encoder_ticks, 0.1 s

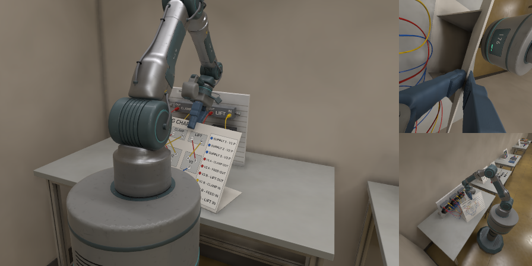R joints -7 34 100 8 76 -78, 464 86 249, -50 7 -86, -85 14 51, 2. Torso joints 254. Base. Camera -542 -455 593, 85 43 -31, 46 -89 3
1970,2435,3181,2137,2911,1161,2,254,0,0,2048

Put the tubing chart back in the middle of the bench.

1971,2450,3152,2137,2923,1162,0,254,0,0,2048
